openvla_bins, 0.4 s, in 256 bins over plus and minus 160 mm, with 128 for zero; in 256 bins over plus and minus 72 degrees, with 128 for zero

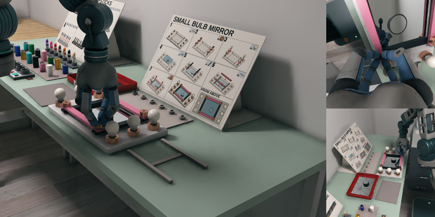R -172 26 1055, -4 93 38, 92 18 -35, 15, tips 0 -17 157, 16 0 157, 0 16 157, -17 0 157. Camera 501, 4 -92 -38

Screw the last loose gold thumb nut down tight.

128 128 128 125 210 162 23 128 128 128 128 128 128 128 128 128 128 128 128
